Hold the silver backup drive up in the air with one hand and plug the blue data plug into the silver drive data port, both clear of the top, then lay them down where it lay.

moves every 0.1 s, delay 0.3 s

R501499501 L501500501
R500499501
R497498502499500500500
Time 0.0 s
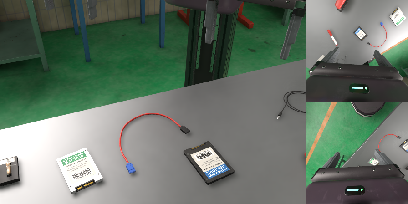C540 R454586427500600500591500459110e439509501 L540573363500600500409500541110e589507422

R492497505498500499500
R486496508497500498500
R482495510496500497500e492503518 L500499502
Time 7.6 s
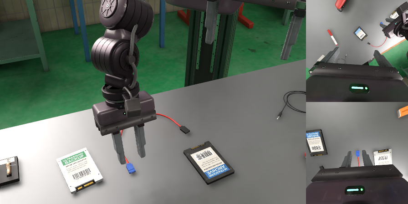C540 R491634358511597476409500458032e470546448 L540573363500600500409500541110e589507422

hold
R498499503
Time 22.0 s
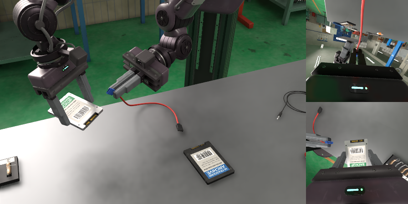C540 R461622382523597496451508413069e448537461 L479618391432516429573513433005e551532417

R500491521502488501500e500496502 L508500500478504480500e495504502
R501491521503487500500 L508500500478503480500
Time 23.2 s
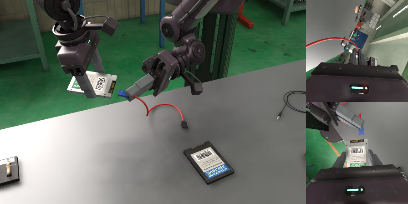C540 R470616398520597512486515402069e449528465 L488619390432507427518405473005e551540413

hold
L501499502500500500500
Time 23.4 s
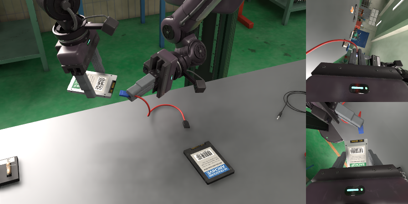C540 R469616398520597512486515402069e449528465 L488619390431506428510402482005e552542412

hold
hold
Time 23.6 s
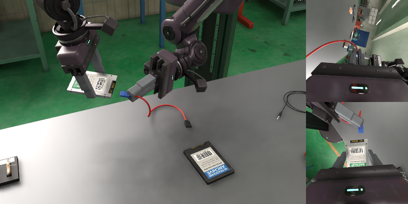C540 R469616398520597512485515402069e449528465 L489619390431506427508401485005e553543411

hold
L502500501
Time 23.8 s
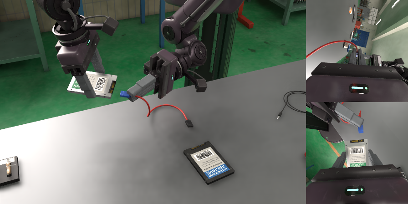C540 R469616398520597512485515402069e449528465 L489619390431506428508401485005e553543411

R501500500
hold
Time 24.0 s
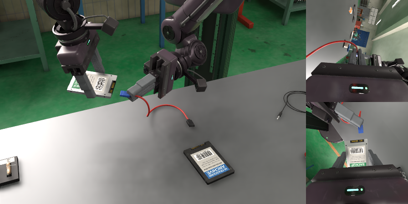C540 R469616398520597511485515402069e449528465 L489619390431506428508402485005e553543411

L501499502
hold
